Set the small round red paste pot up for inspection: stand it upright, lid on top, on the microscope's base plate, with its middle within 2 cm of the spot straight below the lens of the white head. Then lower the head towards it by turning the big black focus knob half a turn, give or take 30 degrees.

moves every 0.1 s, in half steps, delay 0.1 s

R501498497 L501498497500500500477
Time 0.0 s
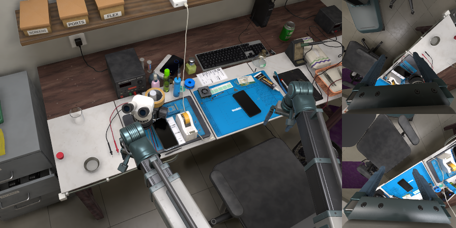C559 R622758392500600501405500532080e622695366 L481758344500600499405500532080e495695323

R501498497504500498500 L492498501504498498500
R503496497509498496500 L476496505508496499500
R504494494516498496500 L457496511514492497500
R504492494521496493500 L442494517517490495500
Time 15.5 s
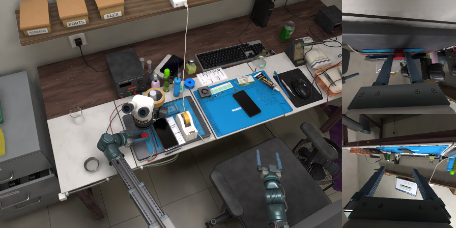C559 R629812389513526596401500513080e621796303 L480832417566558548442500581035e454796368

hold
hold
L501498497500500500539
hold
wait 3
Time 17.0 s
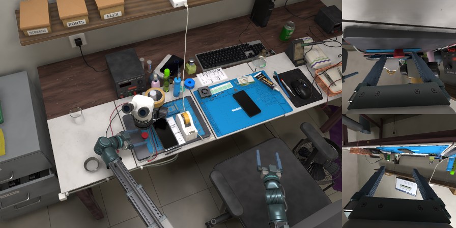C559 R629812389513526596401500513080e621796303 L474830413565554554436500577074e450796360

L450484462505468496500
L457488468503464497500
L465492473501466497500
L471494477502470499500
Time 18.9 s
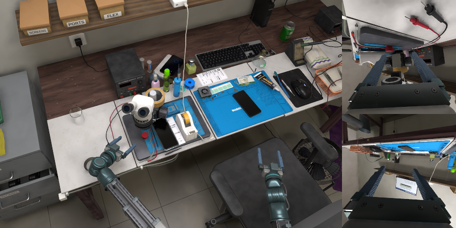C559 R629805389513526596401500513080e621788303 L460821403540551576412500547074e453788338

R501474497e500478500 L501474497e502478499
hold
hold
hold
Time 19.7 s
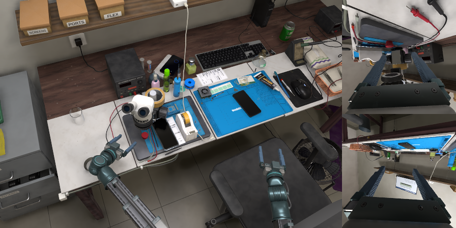C559 R629802389513526596401500513080e621785303 L463818403537551578410500543074e457785337

L556496490499476498500
L566496492499470498500
L569496493499466498500
R502498499 L565496495501464497500
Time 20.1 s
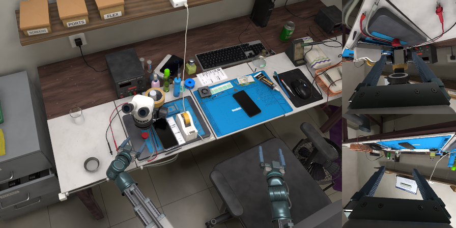C559 R629802389513526596401500513080e621785303 L476818402521551583403501524074e478785330

L559496497501464497500
L555498501501464497500
L552498505501462497500
L545496505501464497500
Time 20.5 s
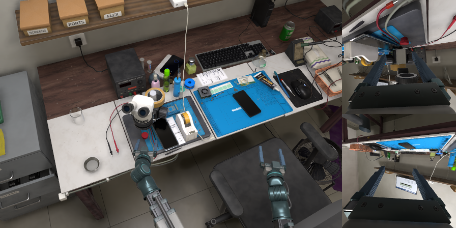C559 R629802389513526596401500513080e621785303 L487818402499551586400503497074e500785326

L540496507501464497500
L536496509501464497500
L535496512503464497500
L533496512503464497500
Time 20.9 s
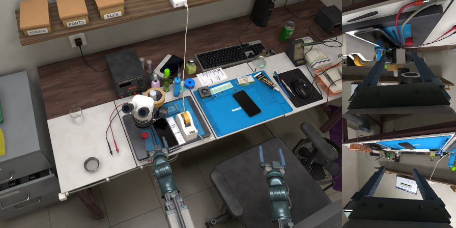C559 R629802389513526596401500513080e621785303 L495817404477550583404505471074e517785328

L531496513503464497500
L528494515504462498500
L526494515504462498500
L525494518504464498500
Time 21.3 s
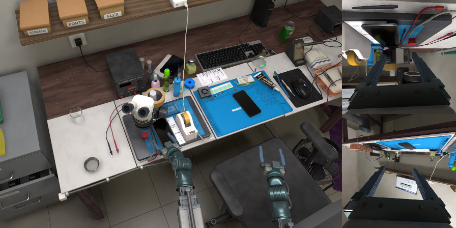C559 R629802389513526596401500513080e621785303 L502817408456549575416507447074e532785336

L525494518504464498500
L523494519504462500500
L522492521503462501500
L519494525503464501500
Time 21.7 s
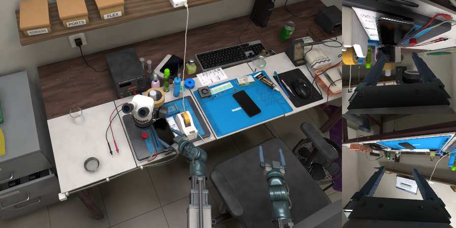C559 R630802389513526596401500513080e621785303 L507816412438548562433508426074e545785348

L517494525504464500500
L515494526504464500500
L515494531504464500500
L512494534503464501500
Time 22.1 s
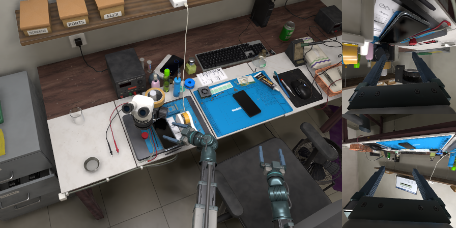C559 R630802389513526596401500513080e621785303 L510815418424546545455511412074e555785365

L511494537503464501500
L507494538503464501500
L508492540503464501500
L507492545503464501500
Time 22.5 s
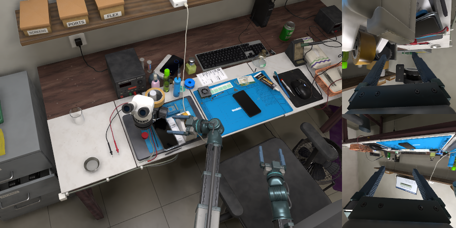C559 R630802389513526596401500513080e621785303 L512814427414545524479512403074e563785387

L505492548503464501500
L501492549503466501500
L499492550503468501500
L497494545501472502500
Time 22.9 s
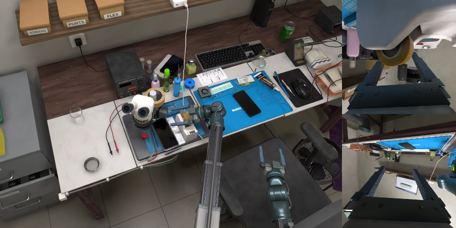C559 R630802389513526596401500513080e621785303 L513813437410543503504514401074e566785411

L497494534501478502500
L496494521501486502500
L496494512
L500496506501498502500
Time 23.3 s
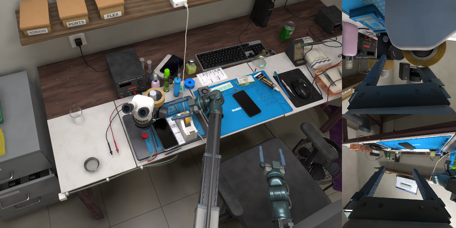C559 R629802389513526596401500513080e621785303 L512813443410543492515514402074e565785423

hold
hold
L499498498500508500500
L496500500499516498500
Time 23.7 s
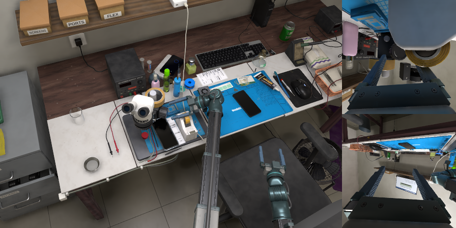C559 R629802389513526596401500513080e621785304 L512813444410543494514514402074e565785423

L488502498499524498500
L481504497498530496500
L479506496502532495500
L478508498506530493500
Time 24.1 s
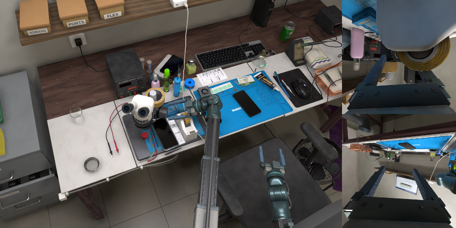C559 R630802389513526596401500513080e621785303 L508814444412546511495513401074e561785412

L481506501514518492500
L487504501519504492500
L494502500517496493500
L496500500511496495500
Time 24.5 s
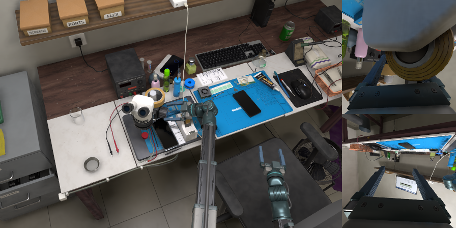C559 R629802389513526596401500513080e621785303 L505816444415548521489524404074e557785406

hold
hold
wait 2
L499498492
L495498489
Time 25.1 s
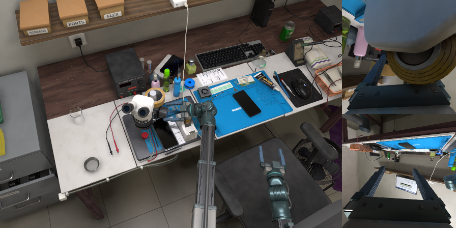C559 R629802389513526596401500513080e621785303 L505816444415549522490526404074e556785405

L496498491
L498498496500498500500
hold
hold
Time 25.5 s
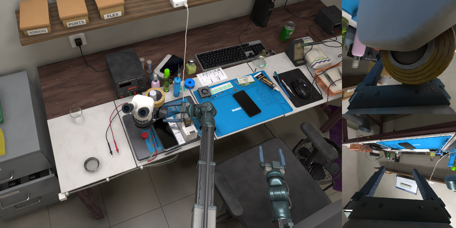C559 R629802389513526596401500513080e621785303 L504817443416549521491526404074e556785405

hold
hold
L501496497500502500497
hold
L501496497500500500500
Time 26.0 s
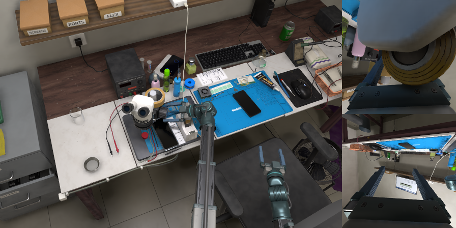C559 R629802389513526596401500513080e621785303 L504817443416549522490526404074e555785404

hold
L499496498500500500497
hold
L499496498500500500497
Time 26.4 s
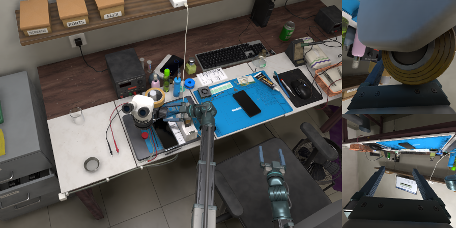C559 R629802389513526596401500513080e621785303 L504817443416549521490526404068e555785404

hold
L501496497500500500497
hold
L501496497500500500497
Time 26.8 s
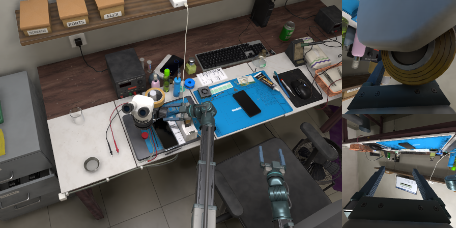C559 R629802389513526596401500513080e621785303 L504817443416549521490526404062e556785404

hold
L500496500500500500497
hold
L499496498496500502500
L499496498486500503500
L499498498476502505500
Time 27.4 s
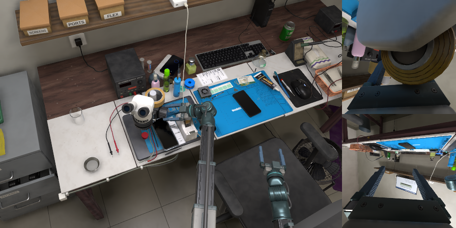C559 R630802389513526596401500513080e621785303 L504817443415549520490523403061e556785406

L499498498468504507500
L497498497464504506500
L497498497461504505500
L497498497460504503500
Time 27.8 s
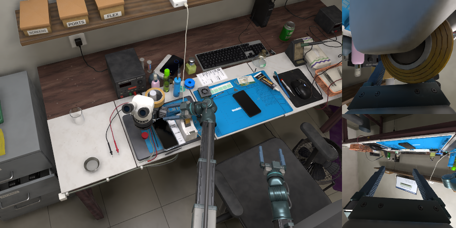C559 R630802389513526596401500513080e621785303 L504817443414549510488500401061e557785412

L495498498460504501500
L495498498460504501500
L495498498461504499500
L495498498460504497500
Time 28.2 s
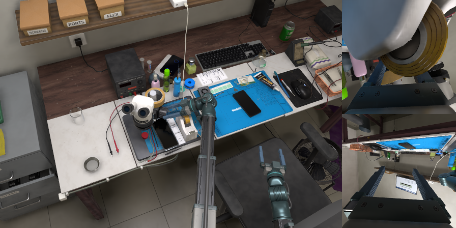C559 R630802389513526596401500513080e621785303 L504817443413549497487471405061e557785420

L494498496460504497500
L494498496461506494500
L494498496460506493500
L494498496460506493500
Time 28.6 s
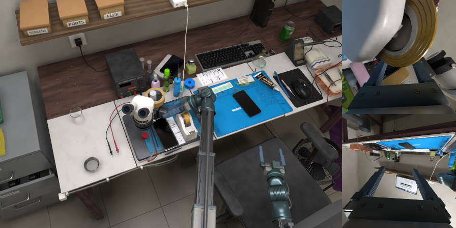C559 R630802389513526596401500513080e621785303 L504817443414549485483446417061e556785428

L494498496459506491500
L496498495461508490500
L495496493462508487500
L495496493468506490500
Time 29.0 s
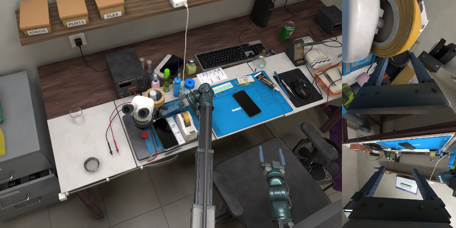C559 R629802389513526596401500513080e621785303 L503817443417549475476427436060e554785434

L497496493475506491500
L497496493484504493500
hold
hold
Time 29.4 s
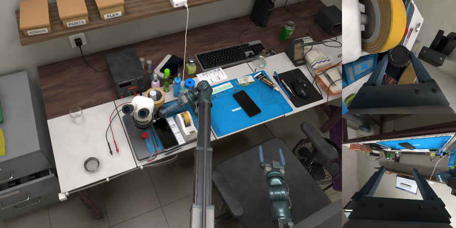C559 R629802389513526596401500513080e621785303 L503817443418549469471419448061e553785437

L499496492497502499514
hold
hold
hold
hold
